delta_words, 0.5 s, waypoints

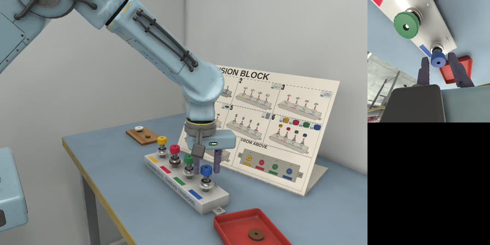R 36 336 625, -1 100 0, 99 1 13, 36. Camera 427, 0 34 94, 100 0 0

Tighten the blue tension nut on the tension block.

R right 9 near 10 ccw 50
